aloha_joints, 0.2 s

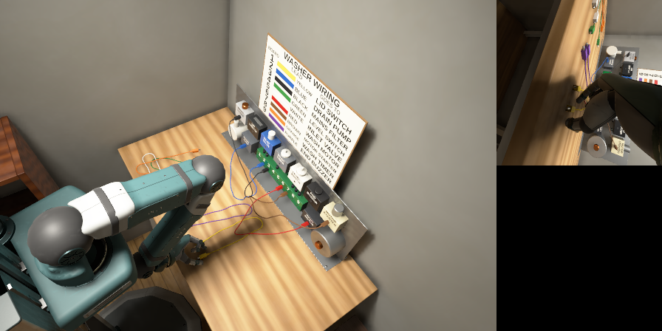R joints 5 94 132 -105 -62, 343 -47 20, 48 -57 -67, 77 64 0, 24, tips 15 20 124, 15 74 125, 6 44 74. Torso joints 860. Base. Camera 110 -425 1134, 44 40 -80, 73 -68 7
[0.088, 1.647, 2.309, -1.828, -1.075, 0.25, 0.015, 0.020, 0.124, 0.015, 0.074, 0.125, 0.006, 0.044, 0.074, 0.860, 0.000, 0.000, 0.000]

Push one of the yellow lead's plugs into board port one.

[0.087, 1.655, 2.295, -1.814, -1.073, 0.25, 0.015, 0.020, 0.124, 0.014, 0.074, 0.125, 0.006, 0.044, 0.074, 0.860, 0.000, 0.000, 0.000]
